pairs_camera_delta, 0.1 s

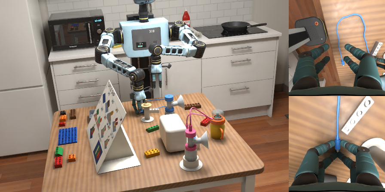R -25 87 1985, 7 91 40, 49 32 -81, 8, tips 18 -11 131, 19 14 131, -19 7 131, -19 -4 131. L 80 -73 2114, 7 92 39, -1 40 -92, 36, tips 19 26 131, 19 -26 131, -19 -27 131, -19 27 131. Base. Camera 880, -6 -92 -40

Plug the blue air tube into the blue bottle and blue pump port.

R: position x=-4 y=+1 z=-1 grip=-8 thumb thumb_x=+0 thumb_y=+7 thumb_z=-3 index index_x=+0 index_y=-11 index_z=-5 middle middle_x=+0 middle_y=-10 middle_z=-5 ring ring_x=+0 ring_y=+11 ring_z=-6 | L: position x=+0 y=+0 z=+0 grip=+1 index index_x=+0 index_y=+0 index_z=+0 middle middle_x=+0 middle_y=+0 middle_z=+0 ring ring_x=+0 ring_y=+0 ring_z=+0 | base forward=+0 left=+0 turn_left=+0.0
